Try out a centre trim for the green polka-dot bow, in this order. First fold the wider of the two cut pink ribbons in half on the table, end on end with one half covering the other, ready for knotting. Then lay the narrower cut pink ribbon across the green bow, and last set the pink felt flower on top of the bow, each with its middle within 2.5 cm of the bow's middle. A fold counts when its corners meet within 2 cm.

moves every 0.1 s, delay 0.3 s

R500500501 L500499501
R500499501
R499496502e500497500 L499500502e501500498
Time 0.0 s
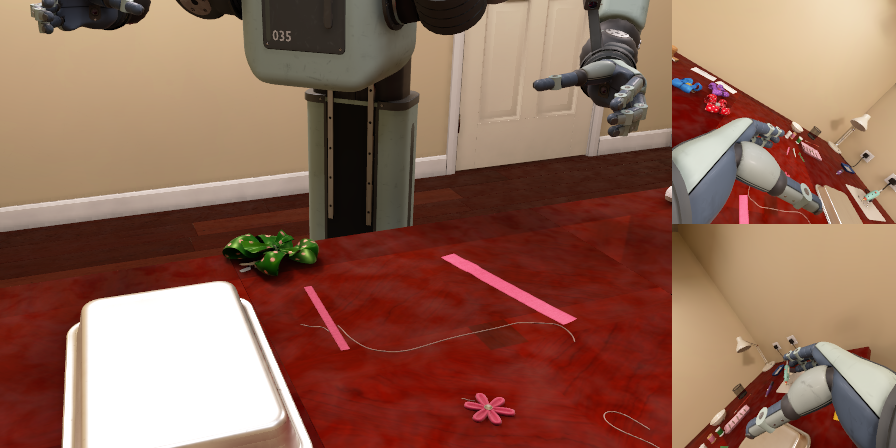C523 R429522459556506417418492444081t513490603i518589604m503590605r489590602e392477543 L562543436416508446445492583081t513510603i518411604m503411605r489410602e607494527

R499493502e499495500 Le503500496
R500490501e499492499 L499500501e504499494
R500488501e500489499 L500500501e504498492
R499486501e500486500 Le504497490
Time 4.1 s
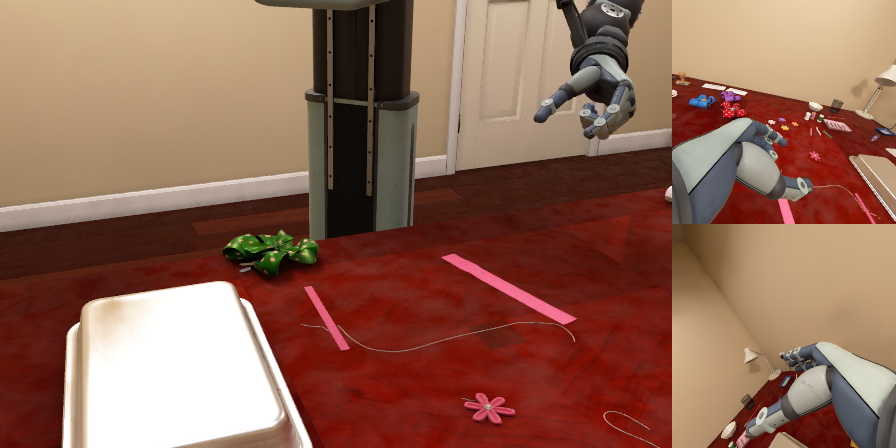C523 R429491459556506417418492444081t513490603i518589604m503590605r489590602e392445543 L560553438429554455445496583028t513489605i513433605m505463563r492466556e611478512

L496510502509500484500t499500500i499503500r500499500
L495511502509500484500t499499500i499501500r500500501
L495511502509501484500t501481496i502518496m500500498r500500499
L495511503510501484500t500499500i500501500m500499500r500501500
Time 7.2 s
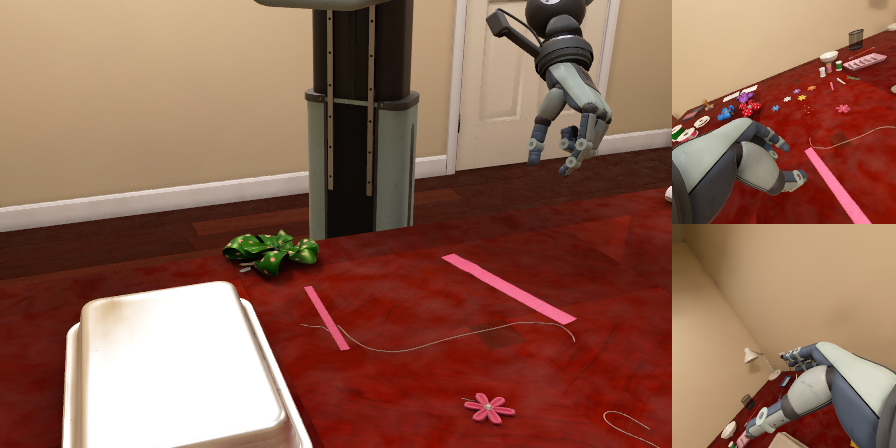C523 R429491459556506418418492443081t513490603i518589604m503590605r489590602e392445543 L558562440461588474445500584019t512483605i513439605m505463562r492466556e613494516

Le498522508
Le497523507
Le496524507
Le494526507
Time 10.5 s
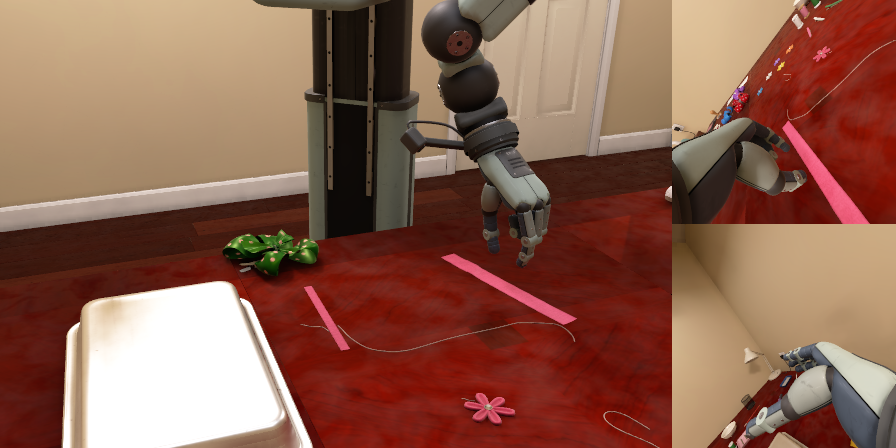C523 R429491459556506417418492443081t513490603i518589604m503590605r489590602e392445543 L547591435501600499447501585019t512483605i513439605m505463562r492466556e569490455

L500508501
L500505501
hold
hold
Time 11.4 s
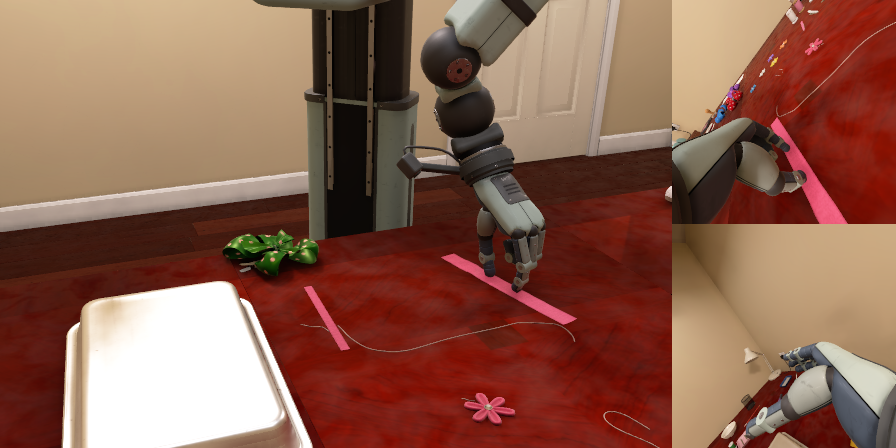C523 R429491459556506418418492443081t513490603i518589604m503590605r489590602e392445543 L547596435501600500447501585019t512483604i513439605m505463562r492466556e567493454

L501502501i500499500
Lt503501500
hold
L501502501501500500500t503501501i499498501
hold
L501502501501500501500
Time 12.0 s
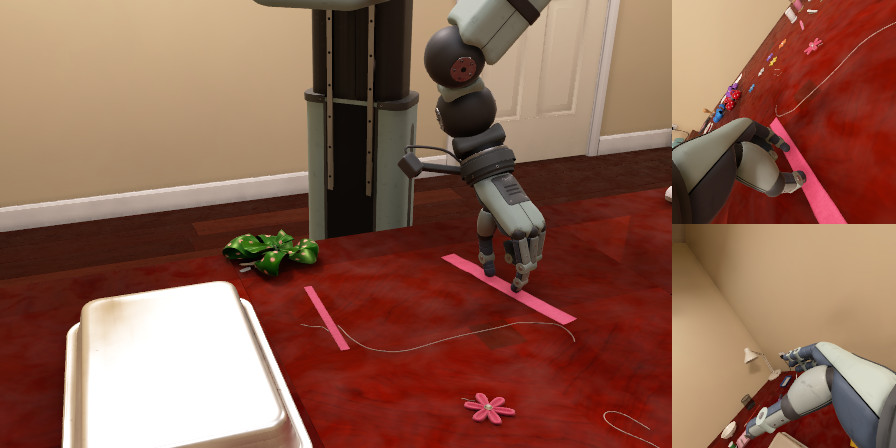C523 R429491459556506417418492443081t513490603i518589604m503590605r489590602e392445543 L547596435500600500447500585019t512483604i513439605m505463562r492466556e568492454

Li499497501
hold
Li500496501
Lt499500500
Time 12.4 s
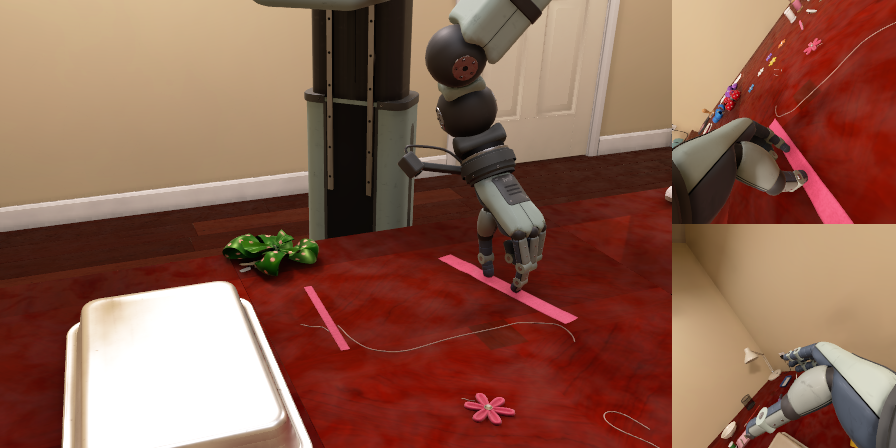C523 R429491459556506418418492443081t513490603i518589604m503590605r489590602e392445543 L547596434499600501447499585019t514483605i512440605m505463562r492466556e569492455

Li500495500
Lt499497500i500501500
Lt499494500i500505500
hold
Lt499494500i500505500
Lt500494500i501507500
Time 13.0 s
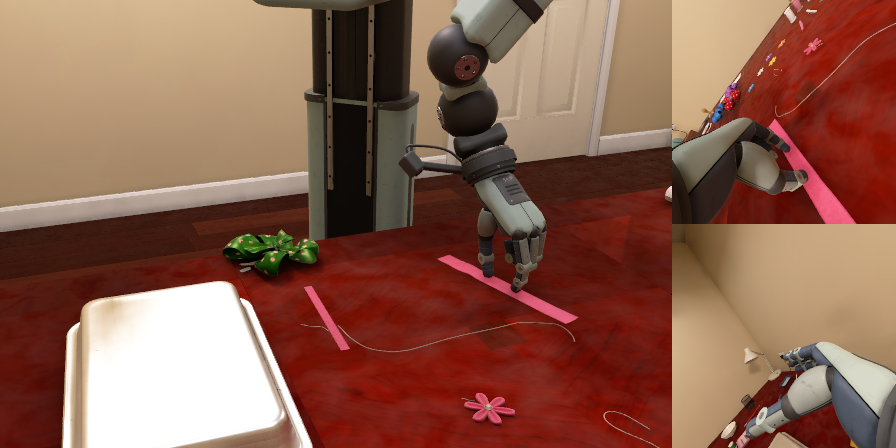C523 R429491459556506417418492443081t513490603i518589604m503590605r489590602e392445543 L547596434499600501447499585017t513482605i512441605m505463562r492466556e568492455

L500503503t500494500
L500503503501500500500t500494499i501508499
Lt500494499i501509499
Lt500495499i501509499
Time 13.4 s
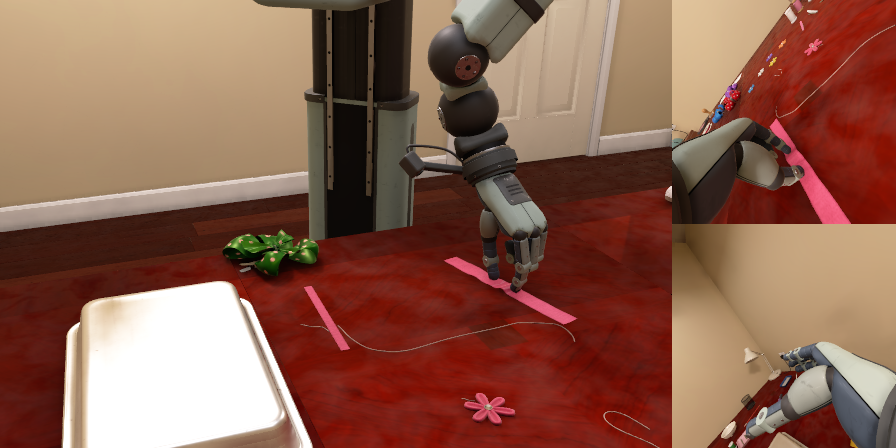C523 R429491459556506418418492443081t513490603i518589604m503590605r489590602e392445543 L547595434499600500447499585008t513474605i512443606m505463562r492466556e569492455

Lt500496500
Li501508499
Lt500497500i501508499
Lt500496500
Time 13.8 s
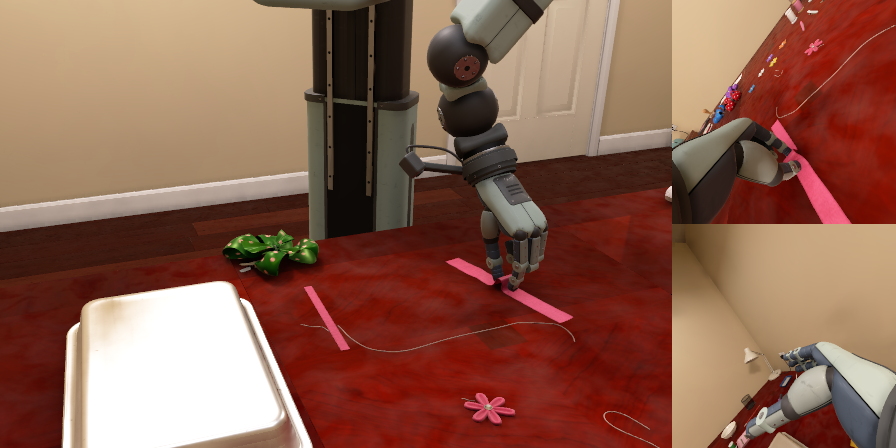C523 R429491459556506418418492443081t513490603i518589604m503590605r489590602e392445543 L547596434500600500447500585000t513469604i513449606m505463562r492466556e568492454

Lt500496500i501507499
Lt500496500i501507498
Lt500495500
Lt500493499i501503499
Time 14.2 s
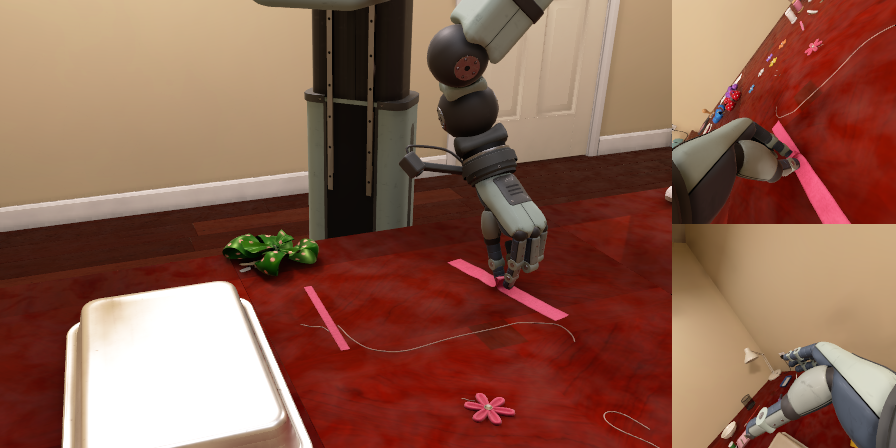C523 R429491459556506417418492443081t513490603i518589604m503590605r489590602e392445543 L547596434499600500447499585000t513466605i513453606m505463562r492466556e568492455

Lt500494498i501508498
Lt501488495i503515495m500500498r500500498
Lt502482492i504521491m500500497
Lt502480492i504522491r500500497
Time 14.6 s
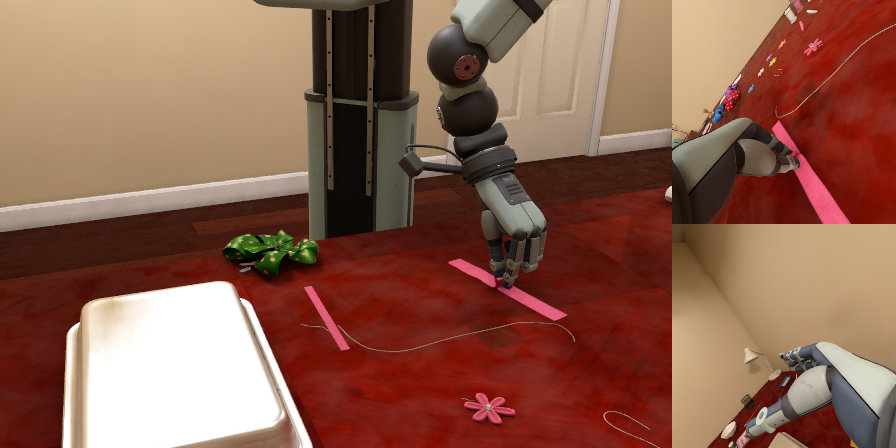C523 R429491459556506417418492444081t513490603i518589604m503590605r489590602e392445543 L547596434499600501447499585000t513465605i513453606m505463562r492466556e568492455

Lm500500497
L501503503r500500498
Lm500500497r500500498
Lr500500498
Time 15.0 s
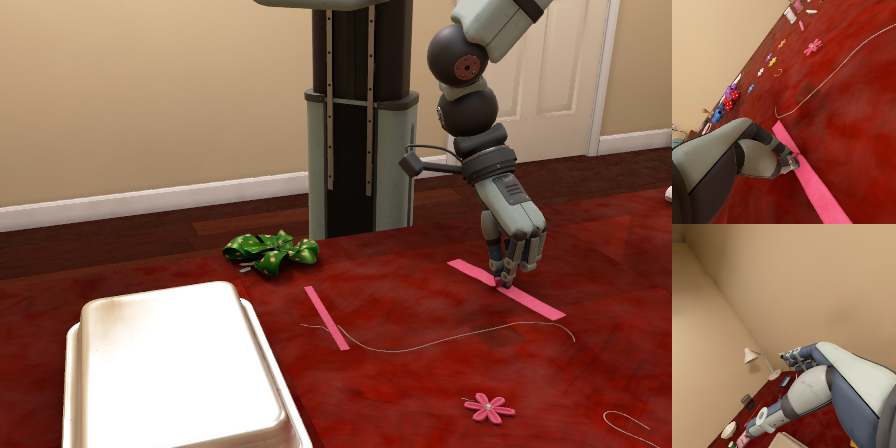C523 R429491459556506417418492443081t513490603i518589604m503590605r489590602e392445543 L547596434499600501447499585000t512465605i514454606m505463559r492466553e568492455

Lm500500497r500500498
Lr500500498
Lm500500498r500500498
L501499503500500499500m500500498r500499498
L501494503
L501488501499500499500m500499499r500499499
L501483499498500499500r500499499
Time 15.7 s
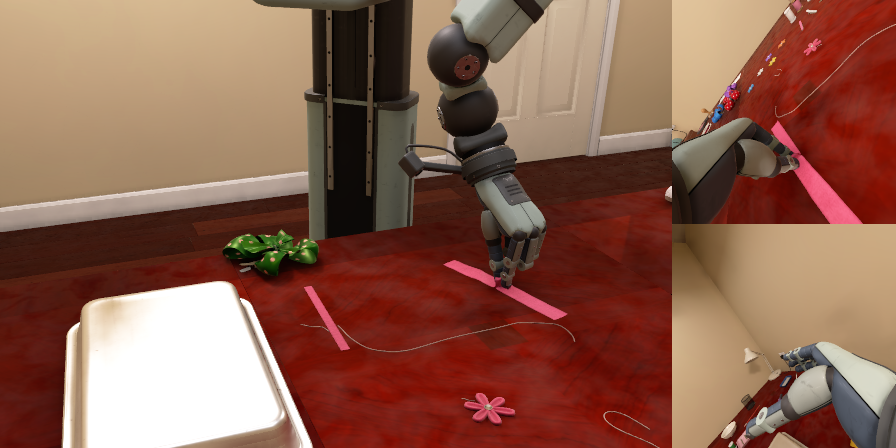C523 R429491459556506418418492443081t513490603i518589604m503590605r489590602e392445543 L547596434500600501447499585000t512465605i514455606m505463554r492466549e568492454

L502479499494500496500
L502477498488499493500r500499499e468494489
L502476496486500491500e449493485
L502475495486500490500e436491487
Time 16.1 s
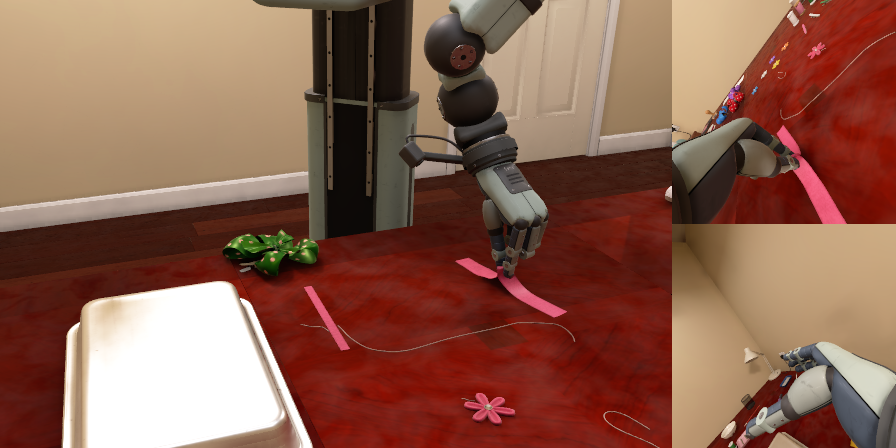C523 R430491459556506418418492443081t513490603i518589604m503590605r489590602e392445543 L548589434502600497447504585000t512465605i514455606m505462553r492465547e567489454

L502474494485500491500e419489493
L503473494484500491500e408492502
L504475494486500492500e422499510
L501486497492499496500e460502508
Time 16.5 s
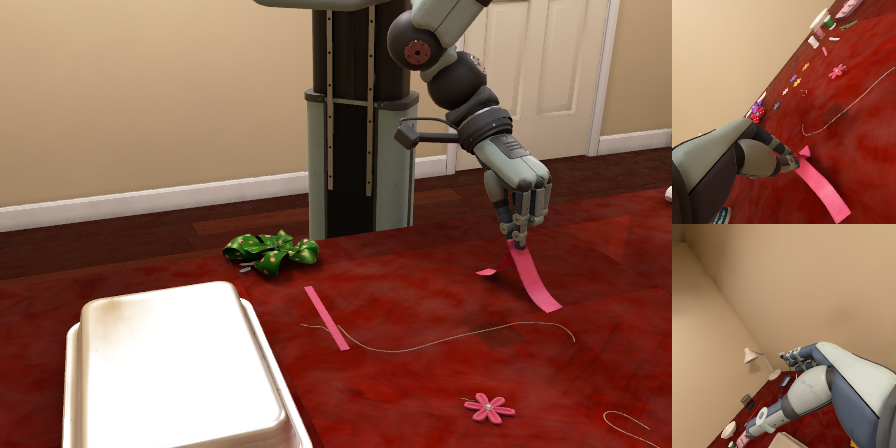C523 R429491459556506417418492444081t513490603i518589604m503590605r489590602e392445543 L549578431516596476450529582000t512465605i514455606m505462553r492464547e540484449

Le488501503
hold
L502501501500500500500
L500500501
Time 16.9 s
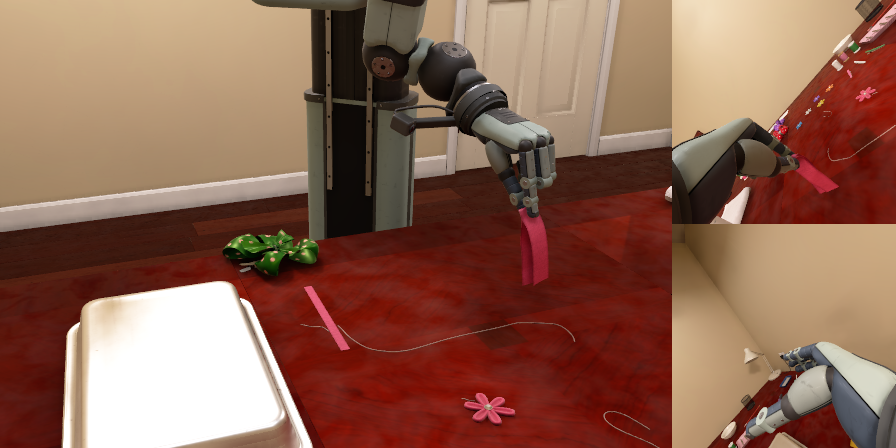C523 R429491459556506417418492444081t513490603i518589604m503590605r489590602e392445543 L550571429523590464452543577000t512465605i514455606m505462553r492464547e520484452

hold
L500499501
L501500502
L501500502
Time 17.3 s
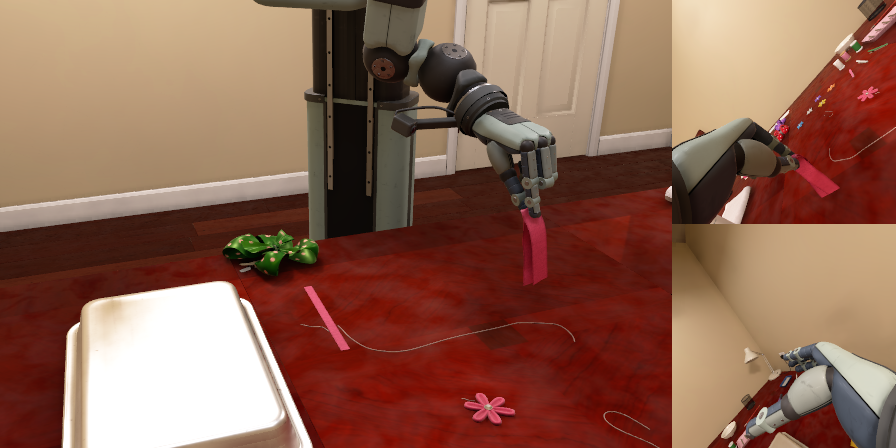C523 R429491459556506417418492443081t513490603i518589604m503590605r489590602e392445543 L551572428523590464452543577000t512465605i514455606m505462553r492464547e519484452

hold
hold
hold
hold
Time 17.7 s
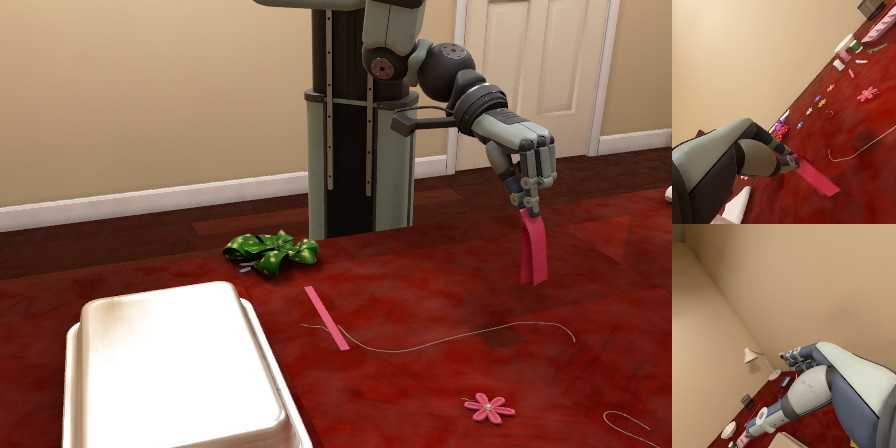C523 R429491459556506418418492443081t513490603i518589604m503590605r489590602e392445543 L551572429523590464452543577000t512465605i514455606m505462553r492464547e519484452

L495509510e479511505
L489518518e461525512
L487521522e456530518
L487521522e458529522
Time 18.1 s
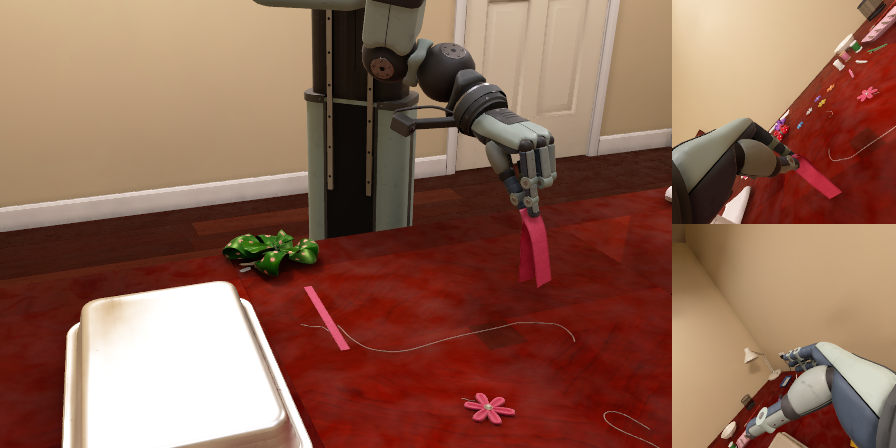C523 R429491459556506418418492443081t513490603i518589604m503590605r489590602e392445543 L550573430523591464452542577000t512465605i514455606m505462553r492464547e516486453

L487521522e462528525
L487521522e465526528
L488520521e472523526
L489518520e482521521
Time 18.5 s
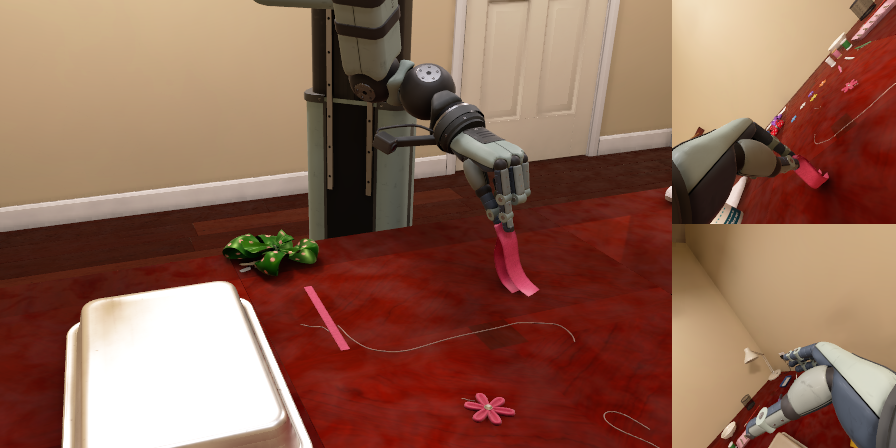C523 R429491459556506417418492444081t513490603i518589604m503590605r489590602e392446543 L544583439523590464452543577000t512465605i514455606m505462553r492464547e497500462

L490516519e490517514
L490513518
L491509516
L493507513
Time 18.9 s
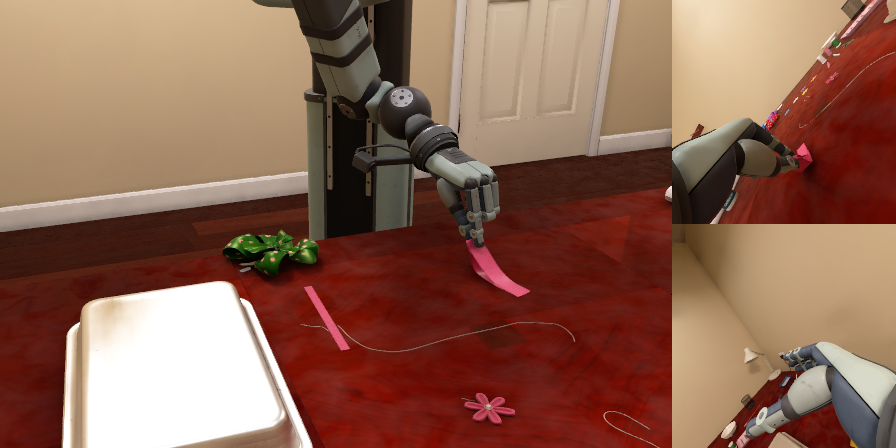C523 R429491459556506418418492443081t513490603i518589604m503590605r489590602e392445543 L539590447523590464452543576000t512465605i514455606m505462553r492464547e488509472

L496504508
hold
hold
hold
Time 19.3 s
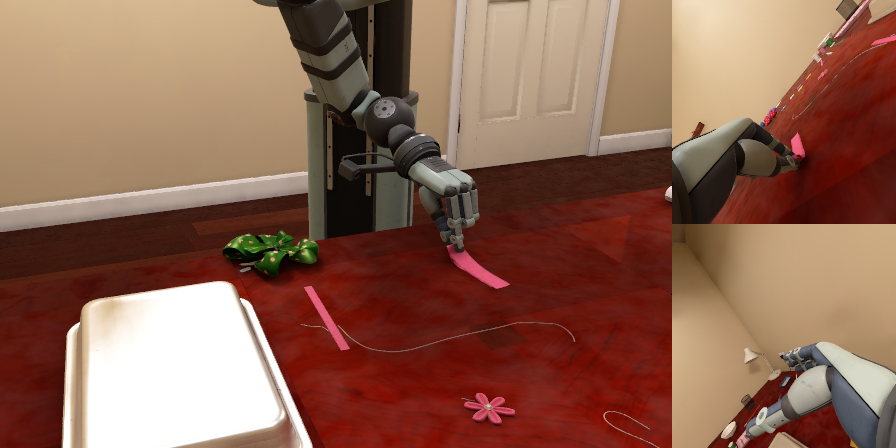C523 R429491459556506418418492443081t513490603i518589604m503590605r489590602e392445543 L535594453523590464452543577000t512465605i514455606m505462553r492464547e486513476

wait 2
L503499500
hold
L502500500
hold
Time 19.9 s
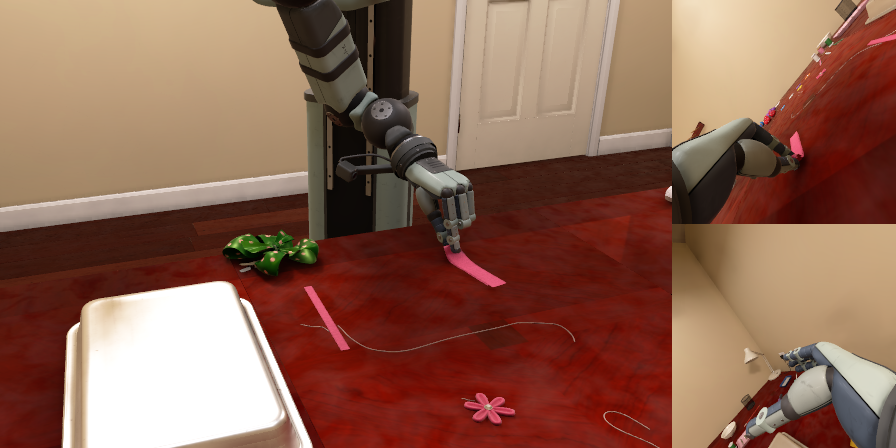C523 R429491459556506417418492443081t513490603i518589604m503590605r489590602e392445543 L535594453523590464452543577000t512465605i514455606m505462553r492464547e486513476

hold
Li504521491
Lt502485493i503516493m500501501r500500501
Lt501497498i501504498m500501504r500501504
Lt500508499i499493499m500501508r500502508
Lt500510499i498491499
Lt500511500i498490500
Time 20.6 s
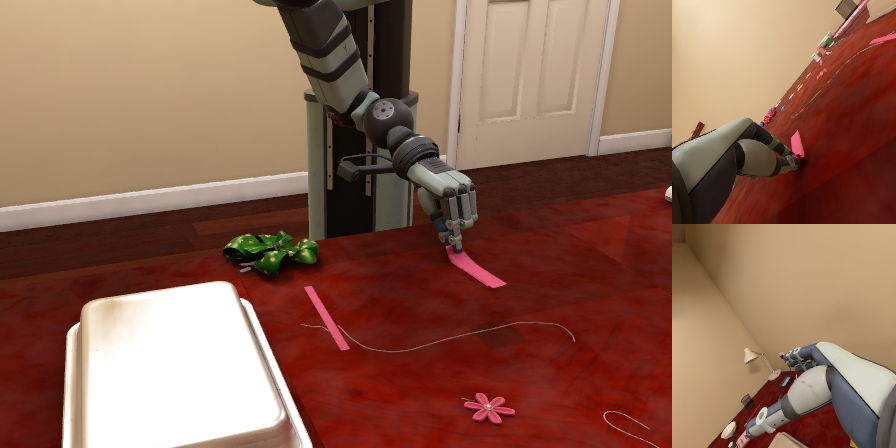C523 R429491459556506418418492443081t513490603i518589604m503590605r489590602e392445543 L536594453523590464452543577000t512466605i514455606m505462554r492464547e486513475

Lt500506500i499494500m500500502r500500502
Lt500502500i500498500
Lt500501500i500499500
L500493500t500504500i500496500
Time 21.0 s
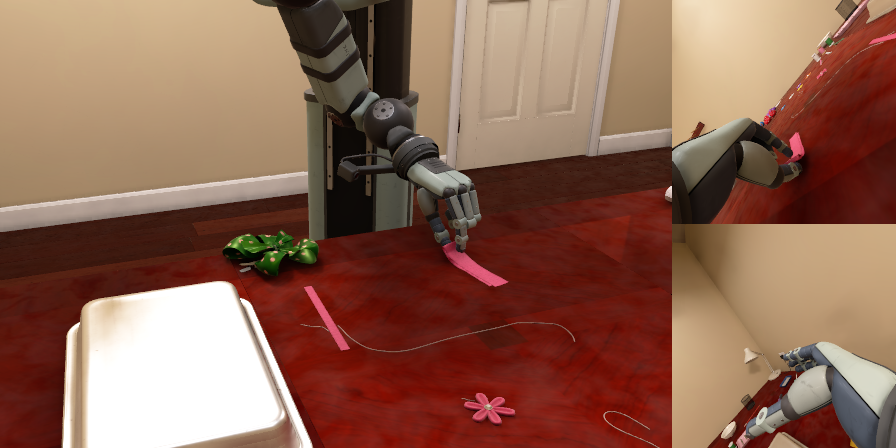C523 R429491459556506418418492443081t513490603i518589604m503590605r489590602e392445543 L536594453523590464452543577009t512475604i513446605m505463561r492466555e486513475

L500484500
L498477499
L497475497
L498482498
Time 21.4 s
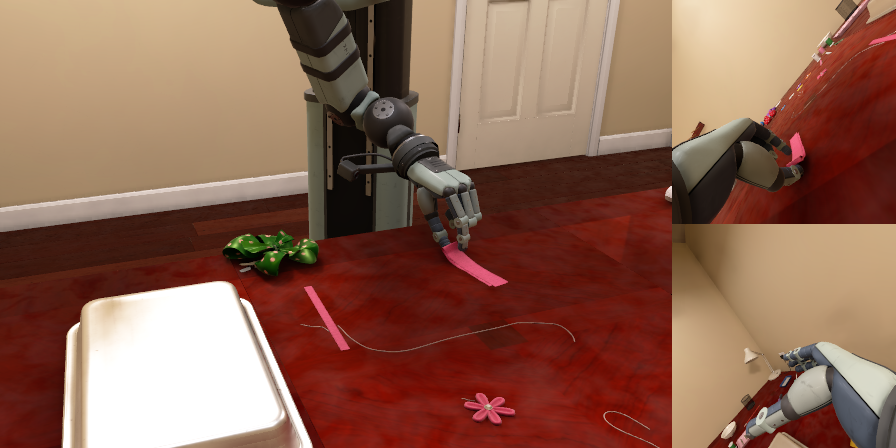C523 R429491459556506418418492443081t513490603i518589604m503590605r489590602e392445543 L536591453523590464452543577013t512478604i513443605m505463562r492466555e486510475

hold
hold
L501500500
L500499499
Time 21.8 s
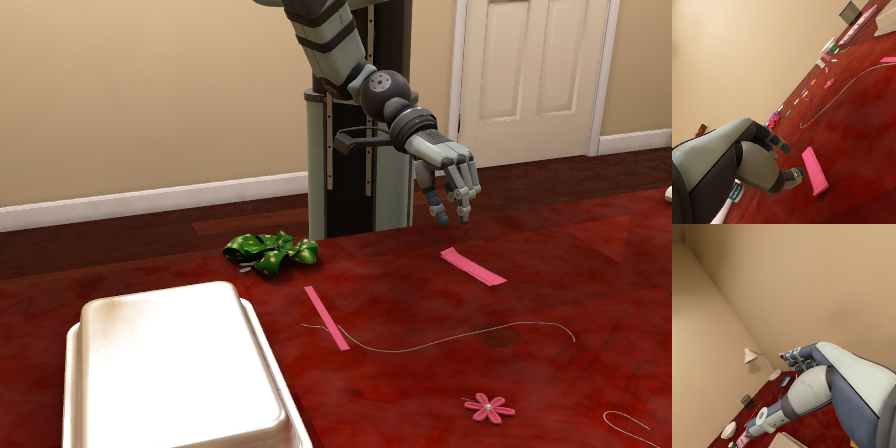C523 R429491459556506418418492443081t513490603i518589604m503590605r489590602e392445543 L534583452523590464452543577014t512479604i513442605m505463562r492466555e484503474

L484497492503503503500
L465495484506507506500
L455495479508509507500
L454498478510509507500e523459479
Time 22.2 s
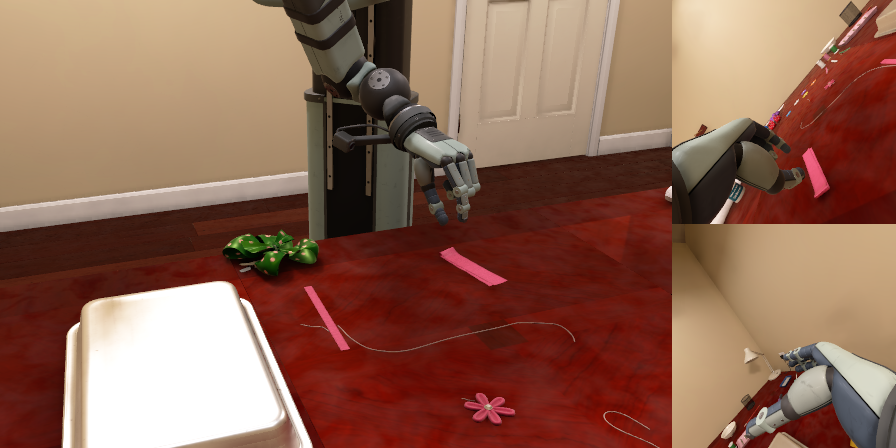C523 R429491459556506417418492443081t513490603i518589604m503590605r489590602e392445543 L531583450521591465453541578014t512479604i513442605m505463562r492466555e484500474

L454503478513509506500e533464474
L456507477516509505500
L456510477517509505500
L456511478516509505500
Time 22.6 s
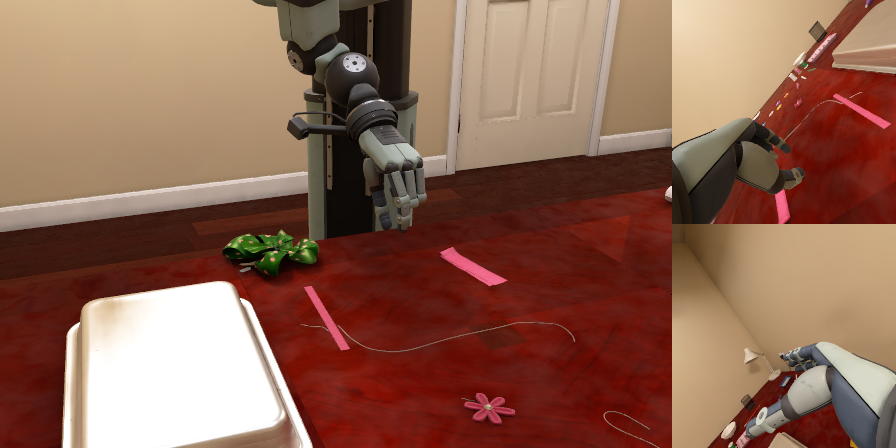C523 R429491459556506417418492444081t513490603i518589604m503590605r489590602e392445543 L511583441508597478460524589014t512479604i513442605m505463562r492466555e492482467

L470507486511507503500
L489502496
hold
hold
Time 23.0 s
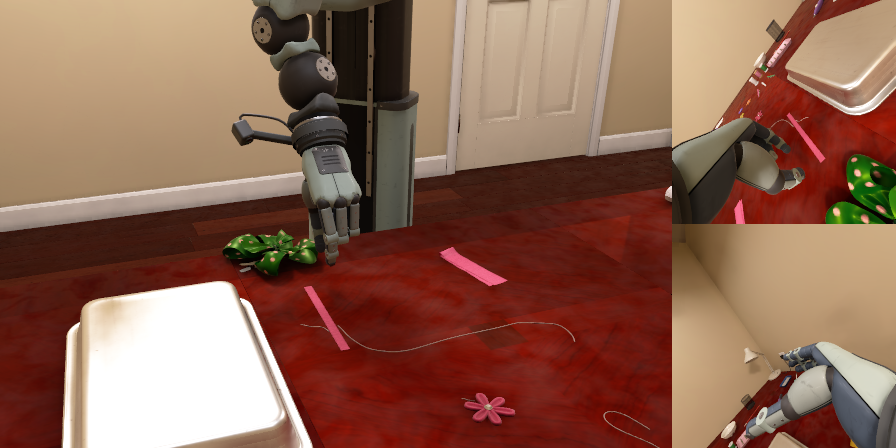C523 R429491459556506417418492443081t513490603i518589604m503590605r489590602e392445543 L492588433501600500470500596014t512479604i513442605m505463562r492466555e501476462

hold
hold
L501508495501500500500
L501515491502500500500
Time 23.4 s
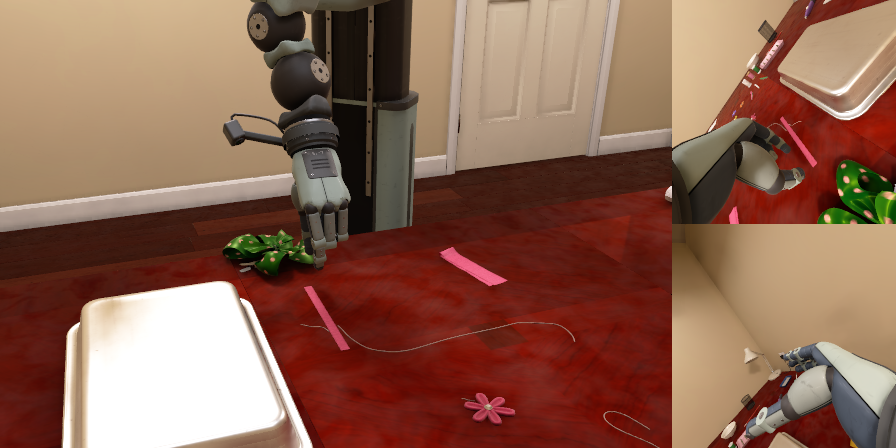C523 R429491459556506417418492443081t513490603i518589604m503590605r489590602e392445543 L493588433500600500471500596014t512479604i513442605m505463562r492466555e501476462

L501516492
L501513495
L500511499
L501509501
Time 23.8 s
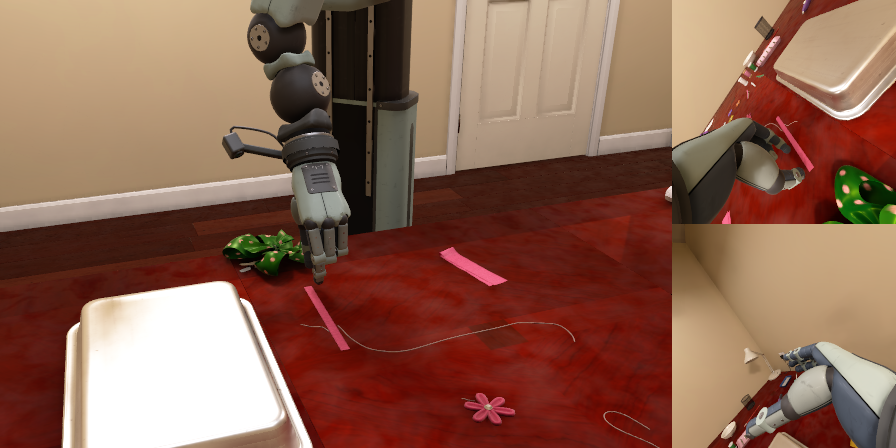C523 R429491459556506417418492443081t513490603i518589604m503590605r489590602e392445543 L493594430501600502470499596014t512479604i513442605m505463562r492466555e502480460

L501505501
hold
Lt501496500i501503500
Lt501489498i501509498m500500498r500500498
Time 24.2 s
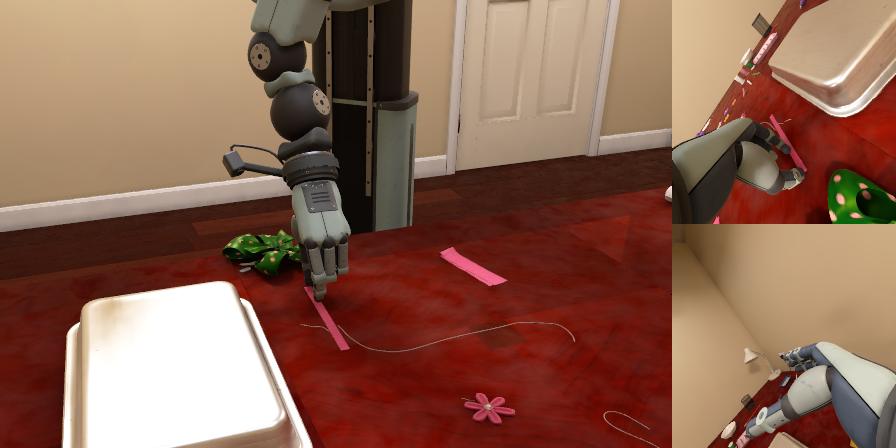C523 R429491459556506417418492443081t513490603i518589604m503590605r489590602e392445543 L492596429501600501471499596014t512479604i513442605m505463562r492466555e501484460

Lt502483496i502515496m500500497
L501503501500500500500t501488497i501510497r500500497
L501503500498500500500t500501500i499497501m500500497
Lt500506502i499492503r500500498
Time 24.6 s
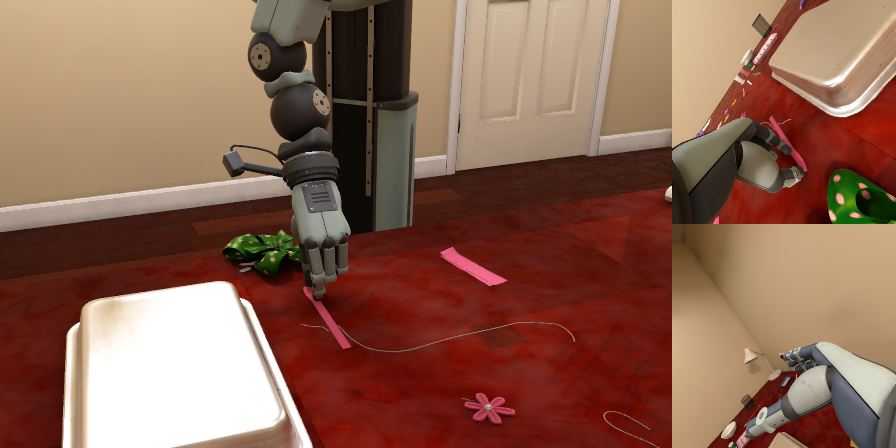C523 R429491459556506418418492443081t513490603i518589604m503590605r489590602e392445543 L492596430500600501471499596003t513472603i514450603m505463560r492466554e501484460

L502502501t500507503m500500498r500500498
Li499494502m500501500
Li499495502m500500501r500500501
Lm500500502
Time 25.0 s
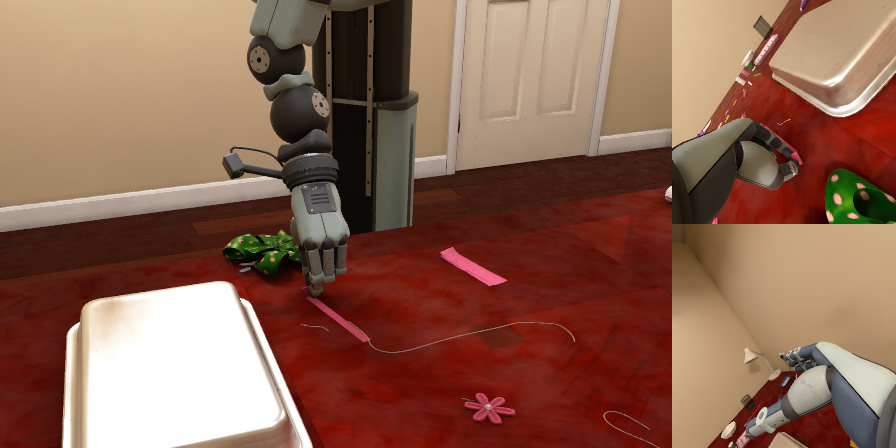C523 R429491459556506418418492443081t513490603i518589604m503590605r489590602e392445543 L492596429500600499471501596000t513469602i514451603m505463557r492466552e501484460

Li499497501m500500502r500500502
Lm500500502
Lt499503501i499499501r500500501
Lt500498499i500504499
Lt501492497i502509497m500500498r500500498
Lt501488496i502513496m500500497
L501503502
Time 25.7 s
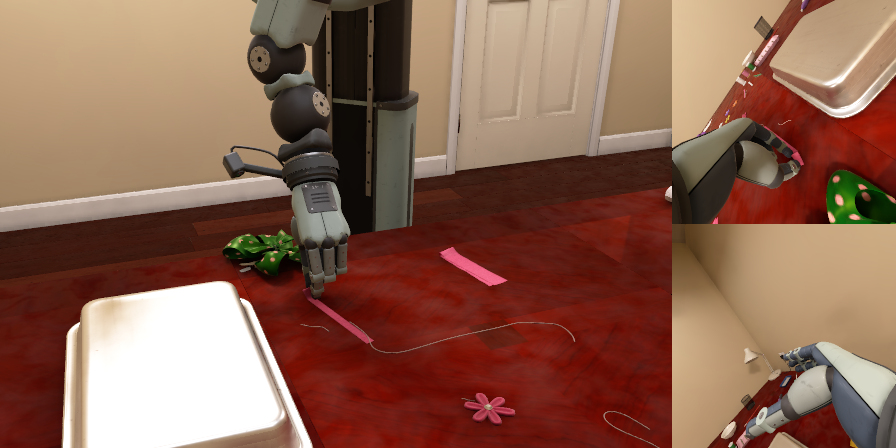C523 R429491459556506417418492443081t513490603i518589604m503590605r489590602e392445543 L492596429500600499471501596000t513469603i513451604m505464560r492466553e501484460

Lm500500497r500500498
Lt501491497i501507497r500500498
Lm500500497r500500498
Lt501490497i501508497r500499498
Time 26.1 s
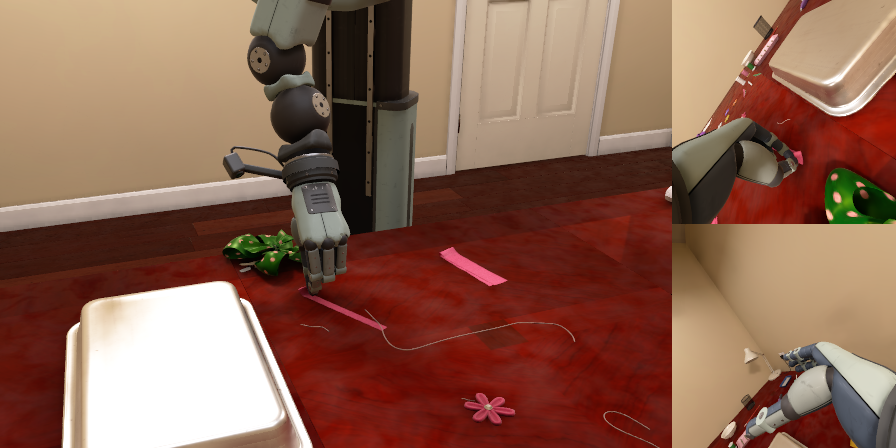C523 R429491459556506418418492443081t513490603i518589604m503590605r489590602e392445543 L492597429500600499471501596000t513465602i514457603m505463556r492466550e501484460

L501502501
L501499501m500499498r500499498
L502495501t501490496i502509496r500499499
L502491500t501489496i502510496
L501489500r500499499
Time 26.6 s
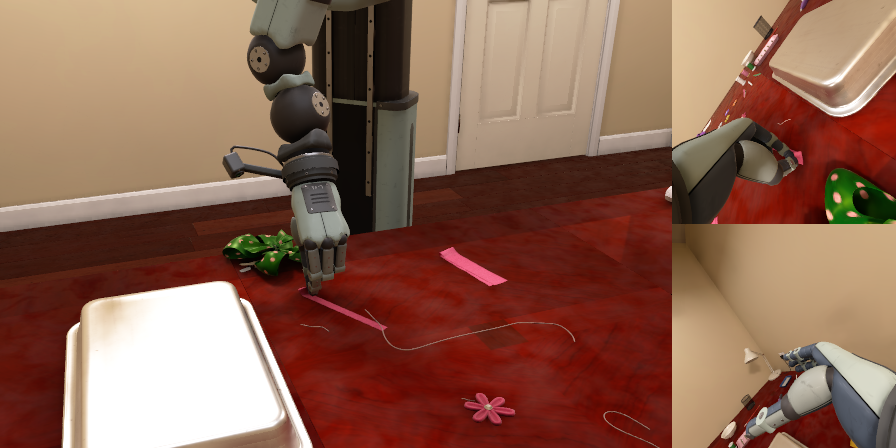C523 R429491459556506417418492443081t513490603i518589604m503590605r489590602e392445543 L492596430501600500471500596000t513464602i514456603m505463553r492465548e501484460

L501487500i501511495
L501485498t500503502i499497502m500501510r500502508
L502483497t500501502i500500502
L502482497t500500501
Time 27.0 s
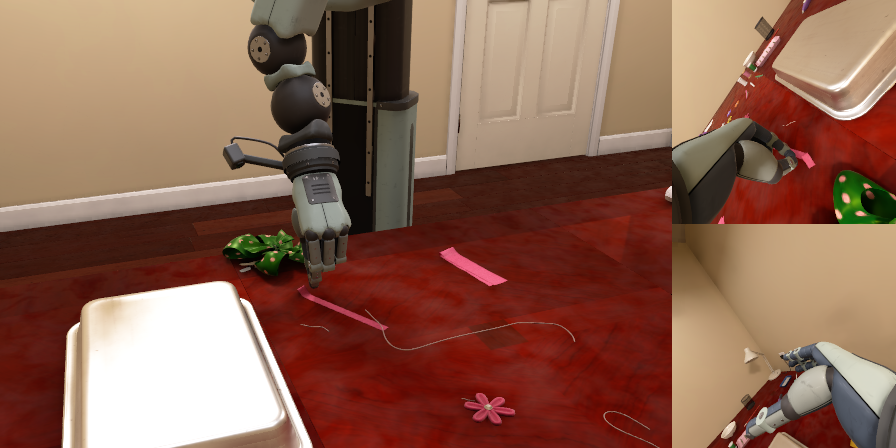C523 R429491459556506417418492443081t513490603i518589604m503590605r489590602e392445543 L493591429500600500471500596000t513464603i514456604m506463553r492464547e502480460

L501488498i500504499r500500503
Lt501492498i501509497m500500499r499500500
Lt501487495i502513494m500500497r500500497
Lt501495499i501504499r500500497
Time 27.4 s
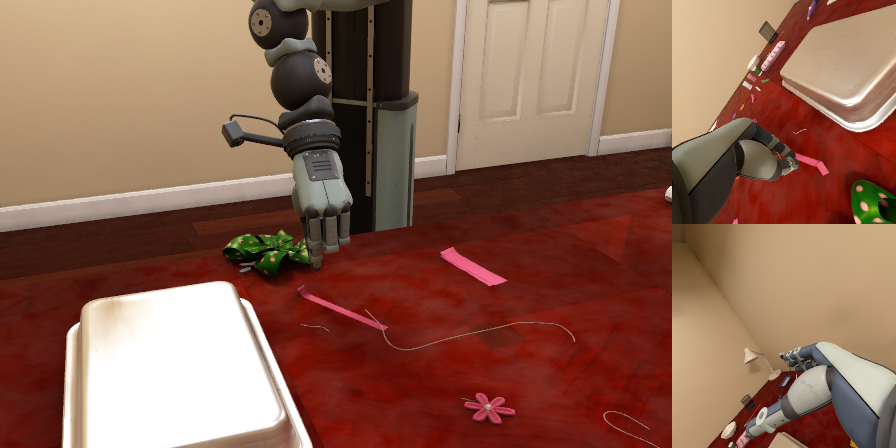C523 R429491459556506418418492443081t513490603i518589604m503590605r489590602e392445543 L493586428500600500471500596000t512465604i514455606m505463562r492466555e504474461

Li501504499m500500498
L499502502500496500500t501500499i500501499
L497505503500490500500t501507500i500494500m500500501r500500502
L496507503500487500500t500514500i499487500m500500503r500500503
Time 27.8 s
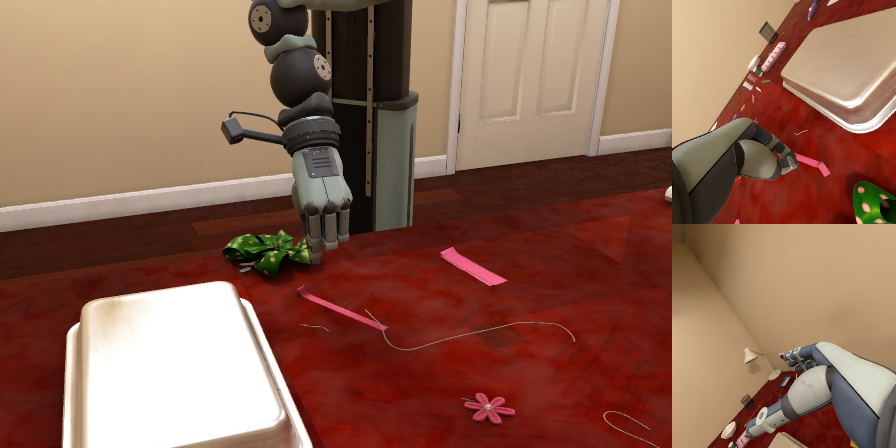C523 R429491459556506418418492443081t513490603i518589604m503590605r489590602e392445543 L493586428500600500470500595000t512465605i514456606m506463559r492466552e504474461

L495508503500486501500t500514500i499486500
L495508503500486501500t500509500i499491500
L495508503500487500500
L497505503500491500500
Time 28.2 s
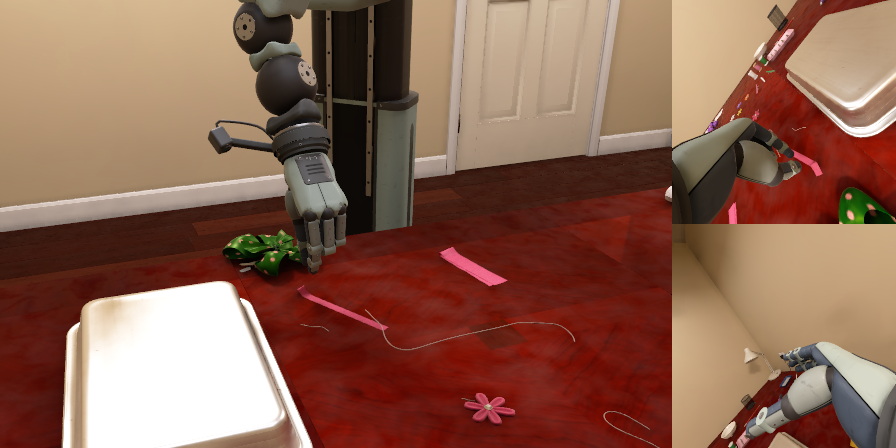C523 R429491459556506417418492443081t513490603i518589604m503590605r489590602e392445543 L491589429500600500452500588011t512477604i513444605m506463562r492466555e500479462

hold
L501500501
hold
hold
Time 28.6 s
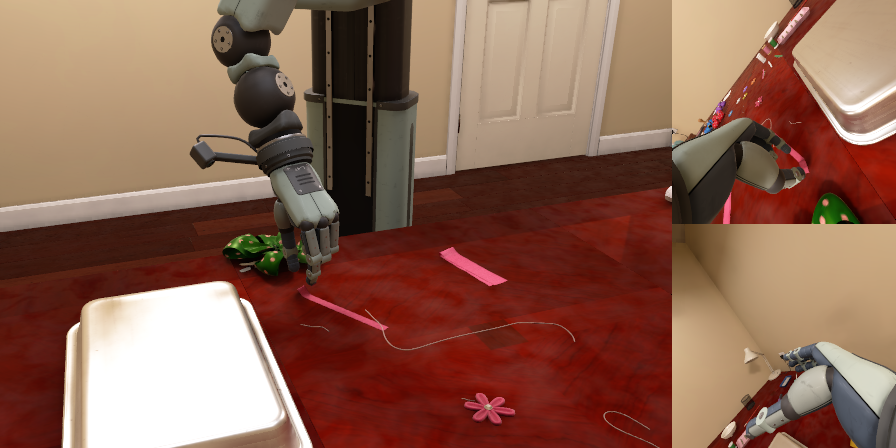C523 R429491459556506418418492443081t513490603i518589604m503590605r489590602e392445543 L489591429500600500443500582014t513479604i513442605m506463562r492466555e498483462

L501504500499504500500
L501508500499508500500
L501509501500509500500
L501507500500506500500
L502507500500503500500
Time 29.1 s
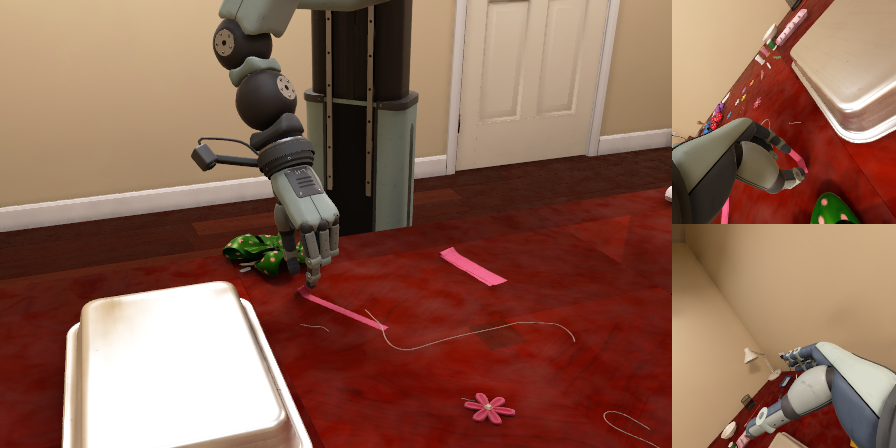C523 R429491459556506417418492443081t513490603i518589604m503590605r489590602e392445543 L489593429500600499449501586014t513479604i513442605m506463562r491466555e498484462

L501506500
L501504501
hold
hold
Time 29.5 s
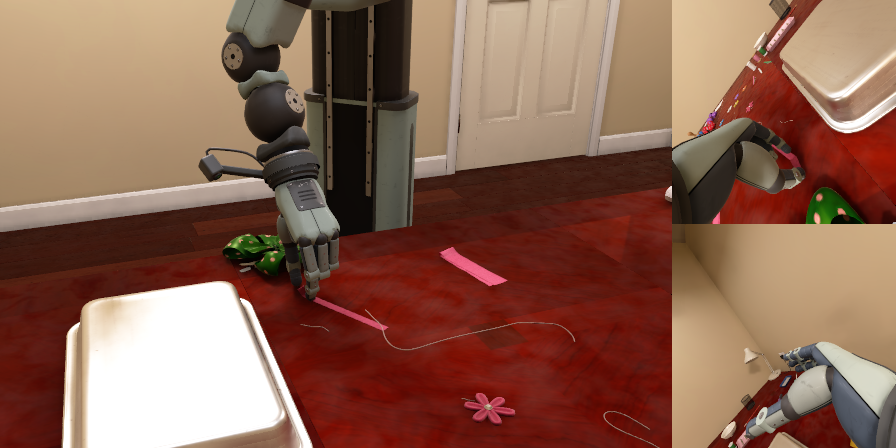C523 R429491459556506417418492443081t513490603i518589604m503590605r489590602e392445543 L489596429500600499453501588014t512480604i513442605m506463562r492466555e498486462

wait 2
L501503501500500500500t501498500i500502500
Lt500495500i500505500
hold
Li500506500
Lt501494500i501506500
